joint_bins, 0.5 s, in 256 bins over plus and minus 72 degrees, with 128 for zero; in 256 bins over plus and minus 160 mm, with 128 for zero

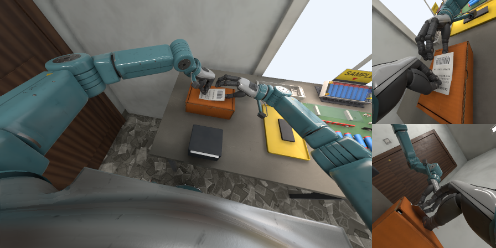R joints 60 26 -57 54 -25 66 69, 571 -56 914, 14 84 -52, -5 53 85, 56, tips 16 13 123, 21 84 125, 4 84 125. L joints 84 24 -83 86 64 -53 20, 574 18 888, 1 -1 -100, -70 72 -1, 0, tips 13 -46 122, 22 -46 124, 3 -49 124. Torso joints 266. Base. Camera 148 15 1304, 50 10 -86, 20 -98 0

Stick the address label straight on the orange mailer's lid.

128 130 128 131 128 127 130 203 128 130 128 128 128 128 128 128 128 128 128 128 129 128 128 128 0 127 129 127 129 128 127 127 126 129 128 128 128 128
